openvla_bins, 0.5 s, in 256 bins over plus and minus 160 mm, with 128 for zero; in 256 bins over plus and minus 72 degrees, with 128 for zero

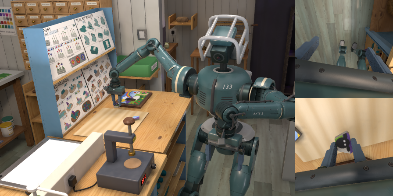R -198 36 1999, 5 92 39, -91 -11 39, 33. L 283 238 1132, 5 92 39, -82 -18 54, 110. Base. Camera 886, -5 -92 -39

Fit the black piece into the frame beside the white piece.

176 92 216 128 119 125 73 128 128 128 128 128 128 255 128 128 128
